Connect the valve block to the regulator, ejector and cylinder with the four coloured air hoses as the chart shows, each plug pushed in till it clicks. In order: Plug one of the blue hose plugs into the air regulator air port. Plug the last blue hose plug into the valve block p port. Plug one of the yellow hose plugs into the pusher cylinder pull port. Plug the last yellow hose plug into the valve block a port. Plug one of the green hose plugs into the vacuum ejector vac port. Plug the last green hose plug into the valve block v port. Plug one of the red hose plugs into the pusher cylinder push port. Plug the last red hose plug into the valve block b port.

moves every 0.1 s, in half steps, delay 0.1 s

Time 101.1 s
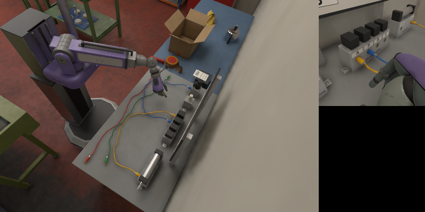C559 R539750430556583505494510401016t515523622i515572623m506536587r492531578l482532570e484704455

R512498557510462502500
R512498557510464502500
R512498557510462502500
R510500559510462502500
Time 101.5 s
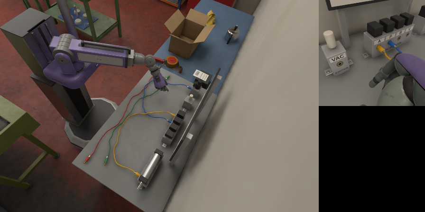C559 R541750442550583523519516403016t515523622i515572623m506536587r492531578l482532570e482703457

R506502558510462502500
R504508558509462504500
R500512557509462504500
R496520558509462504500
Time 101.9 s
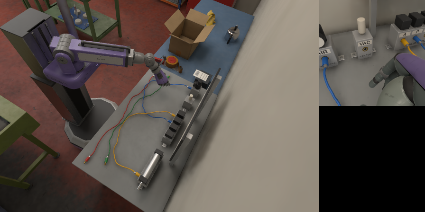C559 R542751454542582538541521411016t515523622i515572623m506536587r492531578l482532570e482703458

R492526557510462502500
R490532557510462502500
R488538557509464504500
R491538551509466504500
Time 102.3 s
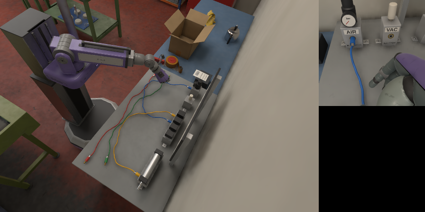C559 R541757468526580554564527428016t515523622i515572623m506536587r492531578l482532570e482708459

R497530540508474503500
R498520524506484501500
R498508510502492500500
hold
